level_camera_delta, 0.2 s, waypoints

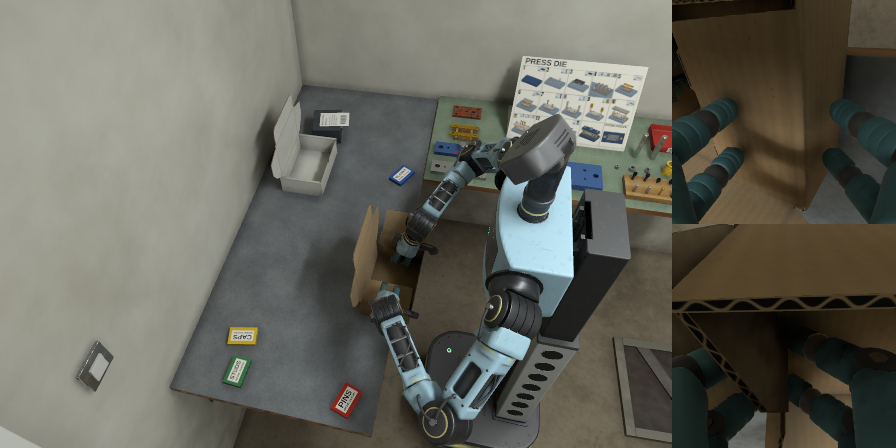R 116 1437 948, -27 96 9, -29 0 -96, 0, tips 18 -10 127, 19 6 128, -19 4 128, -19 -10 131. L 60 1384 757, 2 84 55, -32 53 -79, 56, tips 19 36 131, 19 -36 131, -19 -36 131, -19 35 131. Base. Camera 1462, -5 79 61, 100 6 0

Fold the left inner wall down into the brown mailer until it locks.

R500500500500500500500t499503498i500495498m500484490r500515493 L499509505486495518499t500500501i500500500m500500500r500501499 B500500500
